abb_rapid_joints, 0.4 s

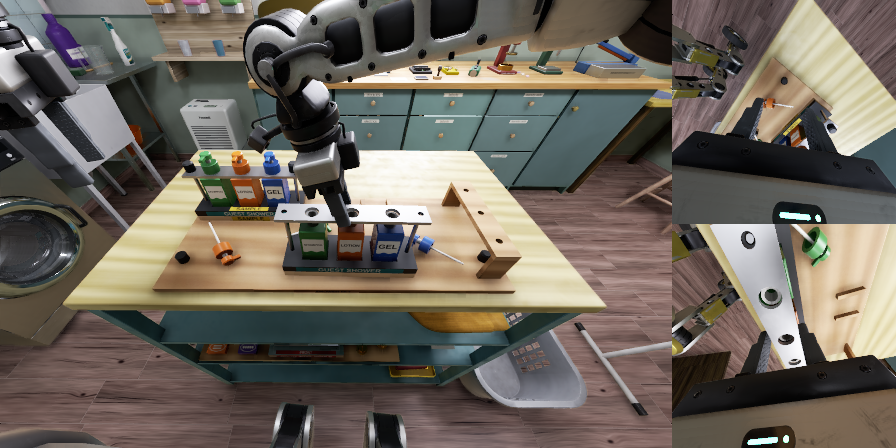R joints 120 -2 -108 86 -63 92 -12, 390 17 155, 3 -29 -96, 100 2 2, 39. L joints 118 74 -87 110 108 -115 -20, 350 351 244, 0 1 -100, 87 50 1, 56. Torso joints 382. Base. Head 5 46. Camera 120 7 396, 69 6 -72, 8 -100 0
T_ROB_R: MoveAbsJ [119.6,-1.6,-108.4,85.9,-62.7,91.6,-12.2], vmax, fine, tool0;
T_ROB_R: g_MoveTo 39.4;
T_ROB_L: MoveAbsJ [118.2,73.7,-87.2,109.6,108.2,-115.1,-20.2], vmax, fine, tool0;
T_ROB_L: g_MoveTo 55.6;
Set_torso [382.0];
Set_base [0.0,0.0,0.0];
Set_head [4.7,45.9];

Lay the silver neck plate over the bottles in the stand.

T_ROB_R: MoveAbsJ [119.1,-1.9,-108.8,85.9,-63.1,91.2,-12.1], vmax, fine, tool0;
T_ROB_R: g_MoveTo 29.5;
Set_base [-0.1,0.0,0.0];
